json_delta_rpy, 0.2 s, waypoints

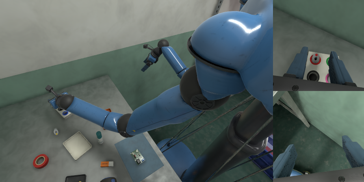R 571 -260 103, 45 20 -87, 45 -89 3, 94. L 763 361 101, 85 0 -53, 0 -100 0, 44. Base. Camera 54 523 780, 41 -56 -72, -77 -63 5

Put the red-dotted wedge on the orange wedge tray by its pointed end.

{"right": {"position": {"x": 0.2, "y": 0.0, "z": -16.4}}, "left": {"position": {"x": 0.2, "y": 0.0, "z": -16.4}}, "base": {"forward": 0.1, "left": -0.1, "turn_left": 0.0}}
